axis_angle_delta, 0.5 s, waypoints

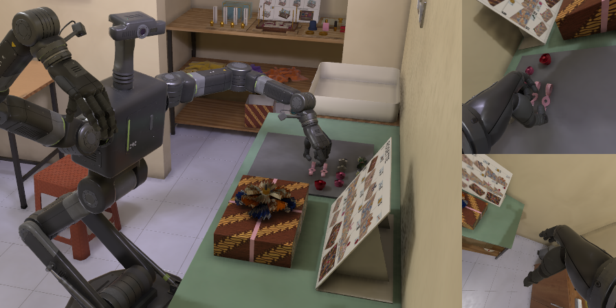R 352 -483 482, 0 0 -100, 100 0 0, 96, tips 15 -12 123, 21 106 124, 4 106 125, -13 107 122, -28 104 102. L 540 398 33, 0 0 -100, -86 51 0, 18, tips 17 -24 106, 17 -70 108, 7 -44 74, -10 -40 66, -21 -39 60. Base. Camera 1149 -1321 977, -43 78 -45, 87 49 1

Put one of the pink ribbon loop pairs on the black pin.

right position: 0.0 0.0 0.0
left position: 0.0 0.1 -2.9; rotation: -0.39 -0.62 0.68 0.1; gripper: 1.8; thumb: 0.1 0.0 0.1; index: 0.0 0.0 0.0; middle: 0.0 0.0 0.0; ring: 0.0 0.0 0.0; little: 0.1 0.0 -0.1
base: 0.0 0.0 0.0
